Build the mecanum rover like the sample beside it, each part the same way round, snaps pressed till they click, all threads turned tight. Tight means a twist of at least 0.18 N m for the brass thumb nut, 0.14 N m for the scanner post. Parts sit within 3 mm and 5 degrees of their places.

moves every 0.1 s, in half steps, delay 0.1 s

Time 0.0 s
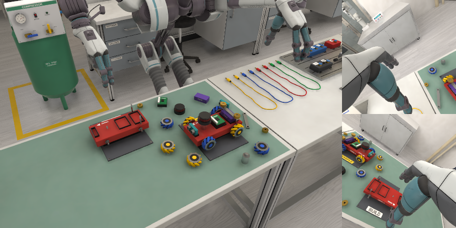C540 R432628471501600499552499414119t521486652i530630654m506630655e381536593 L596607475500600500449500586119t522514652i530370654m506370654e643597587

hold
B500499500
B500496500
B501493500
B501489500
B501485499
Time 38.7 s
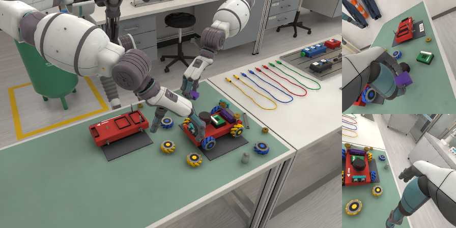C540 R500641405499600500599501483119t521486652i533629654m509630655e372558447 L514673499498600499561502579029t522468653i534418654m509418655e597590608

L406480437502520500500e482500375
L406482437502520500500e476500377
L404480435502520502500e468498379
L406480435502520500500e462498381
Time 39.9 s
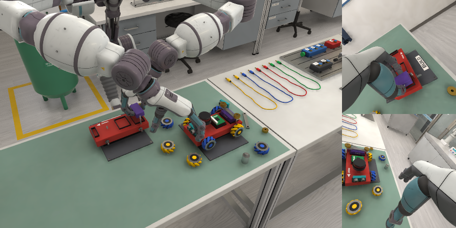C540 R500641405500600500599500483119t521486652i533629654m509630655e372558447 L459666462500600504587498549029t522468653i534418654m509418655e570591542

hold
hold
hold
hold
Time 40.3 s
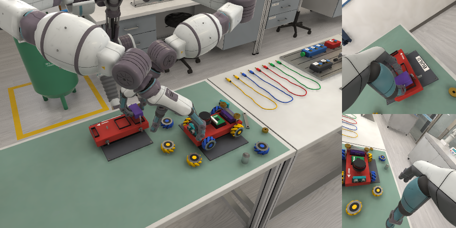C540 R500641405500600500599500483119t521486652i533629654m509630655e372558447 L460666463499600504587499549029t522468653i534418654m509418655e570591542

hold
L500500500
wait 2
L502516500502502500500
L502530502502504500500
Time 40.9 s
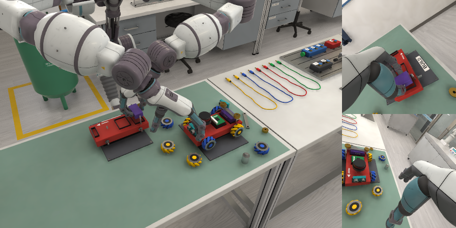C540 R500641405500600500599500483119t521486652i533629654m509630655e372558447 L460666463499600504587499549029t522468653i534418654m509418655e570592542

L502524502
L500506498
L500500496
L498502494
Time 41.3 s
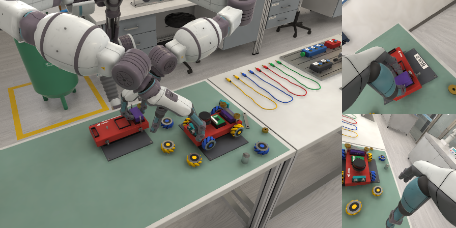C540 R500641405500600500599500483119t521486652i533629654m509630655e372558447 L460670462499600504588499547029t522468653i534418654m509418655e570594542

L500502496498500502500
L500504502494500504500
L502504506492500504500
L504504506494500504500
